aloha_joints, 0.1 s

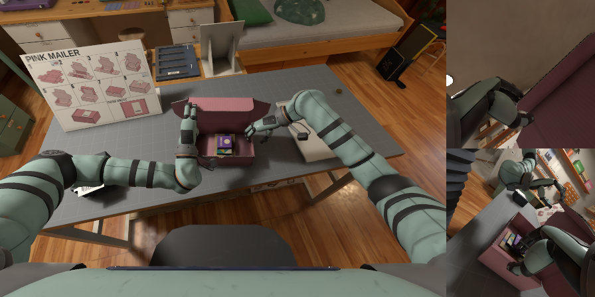R joints 35 35 -29 91 108 -89 -25, 452 -115 109, -3 13 -99, 8 99 13, 30, tips 12 18 104, 17 60 105, 4 61 105. L joints 49 38 -88 108 -27 -116 149, 480 89 217, 98 -3 -22, -22 -3 -98, 28, tips 13 -18 104, 18 -58 106, 3 -59 105. Torso joints 347. Base. Head 0 55. Camera 84 -1 625, 54 0 -84, 0 -100 0
[0.860, 0.662, -1.543, 1.885, -0.471, -2.028, 2.592, 0.34, 0.013, -0.018, 0.104, 0.018, -0.058, 0.106, 0.003, -0.059, 0.105, 0.611, 0.608, -0.507, 1.581, 1.882, -1.546, -0.436, 0.38, 0.012, 0.018, 0.104, 0.017, 0.060, 0.105, 0.004, 0.061, 0.105, 0.347, 0.000, 0.000, 0.000, 0.002, 0.959]

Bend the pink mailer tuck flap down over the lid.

[0.849, 0.842, -1.534, 2.123, -0.361, -1.931, 2.599, 0.34, 0.013, -0.018, 0.104, 0.018, -0.059, 0.106, 0.003, -0.058, 0.105, 0.562, 0.686, -0.441, 1.665, 1.905, -1.478, -0.253, 0.38, 0.013, 0.018, 0.104, 0.017, 0.060, 0.105, 0.004, 0.061, 0.105, 0.348, 0.000, 0.000, 0.000, 0.001, 0.959]
